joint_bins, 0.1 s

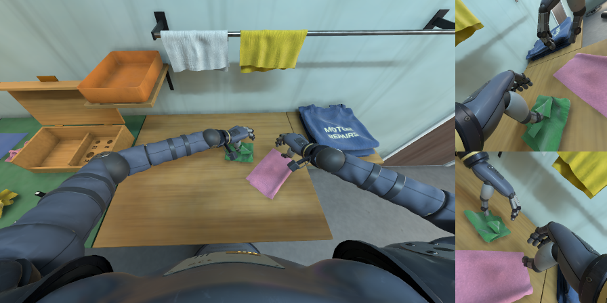R joints 18 69 -44 124 17 -39 54, 495 -252 930, 31 10 -95, 91 27 32, 33, tips 15 23 124, 21 71 125, 4 72 125, -12 71 122, -27 74 110. L joints 58 19 -85 83 42 -24 23, 566 -109 889, 20 -31 -93, -52 77 -37, 70, tips 15 -5 125, 21 -91 126, 4 -90 125, -13 -91 122, -27 -92 108. Torso joints 754. Base. Head -3 54. Camera 123 -3 1455, 58 -3 -81, -5 -100 0

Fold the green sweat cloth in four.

121 119 130 128 112 128 133 64 128 128 128 128 126 128 128 126 128 128 127 128 128 128 128 120 126 137 133 111 117 138 189 128 128 128 128 128 128 128 128 128 128 128 128 128 129 128 128 128 128 128 128 128
